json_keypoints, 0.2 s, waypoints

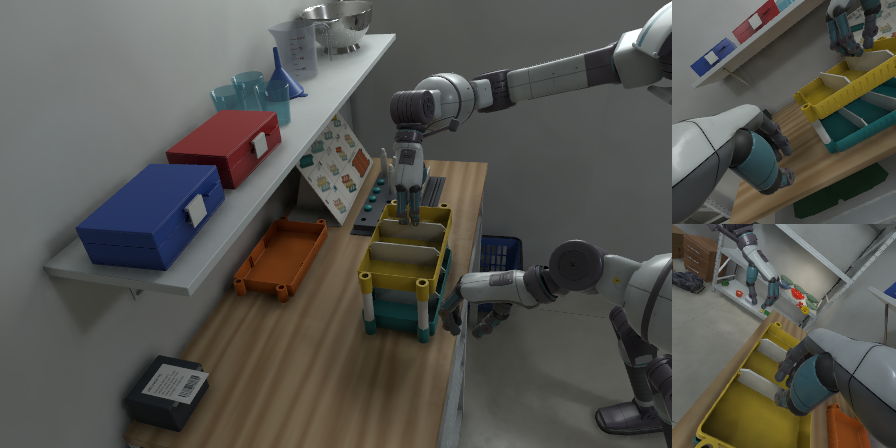R 733 -61 201, 2 2 -100, 36 93 3, 13, tips 21 41 153, 34 74 154, 9 74 154. L 678 267 151, 27 -8 -96, -91 30 -28, 21, tips 21 -38 153, 33 -78 154, 9 -79 155. Base. Camera 870 963 883, 4 -83 -55, -99 3 -12
{"right": {"points": [730.0, -64.0, 321.4, 727.1, -76.5, 201.0, 738.9, -46.2, 202.0], "thumb": [20.9, 41.3, 153.3], "index": [34.0, 74.0, 154.1], "middle": [8.8, 74.5, 154.0]}, "left": {"points": [646.3, 276.7, 266.7, 659.9, 272.8, 145.8, 696.9, 260.5, 157.2], "thumb": [21.3, -37.5, 153.3], "index": [33.3, -78.3, 154.5], "middle": [9.1, -78.7, 154.8]}, "base": [0.0, 0.0, 0.000]}

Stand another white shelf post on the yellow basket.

{"right": {"points": [731.8, -94.7, 338.3, 724.3, -114.2, 217.6, 745.4, -69.2, 219.2], "thumb": [20.9, 32.2, 153.3], "index": [34.0, 83.7, 154.6], "middle": [8.8, 84.2, 154.5]}, "left": {"points": [646.0, 276.4, 267.0, 659.4, 272.5, 146.1, 696.7, 260.2, 157.5], "thumb": [21.2, -37.7, 153.3], "middle": [9.0, -78.8, 154.8]}, "base": [0.2, 0.0, 0.000]}
